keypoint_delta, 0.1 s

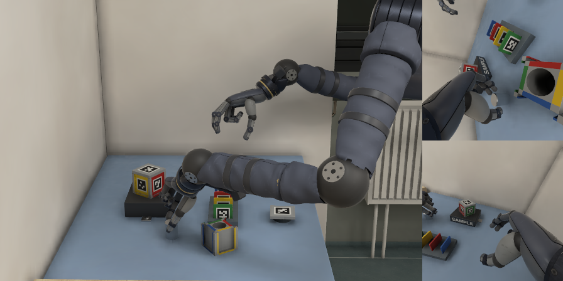R 49 568 1651, -25 87 -42, -97 -21 16, 63, tips 15 8 124, 23 86 125, 6 86 125, -10 40 66, -21 39 60. L -98 678 1343, -45 89 3, -6 1 -100, 36, tips 15 -21 124, 24 -72 125, 6 -72 125, -10 -40 67, -21 -39 60. Camera 718, 0 34 94, 100 1 0

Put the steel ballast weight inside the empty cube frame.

R500500500505501499496499501t500500500i500500500m500500500r500500500l500500500 L500503500500500508499500492t500496500i500505500m500505500r500500500l500500500
